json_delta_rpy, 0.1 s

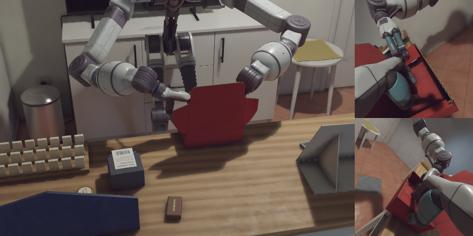R 757 -91 852, 21 19 -96, -7 98 18, 42, tips 21 26 153, 30 90 155, 6 88 154. L 775 48 804, 9 -1 -100, -7 100 -2, 37, tips 20 -29 153, 30 -86 154, 5 -88 154. Base. Camera 2344 -413 1902, -83 15 -54, 18 98 0

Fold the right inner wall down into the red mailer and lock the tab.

{"right": {"position": {"x": 0.7, "y": 0.7, "z": -5.8}, "rotation": {"roll": -4.5, "pitch": -0.2, "yaw": -1.0}, "grip": 0.35}, "left": {"grip": 0.33}}
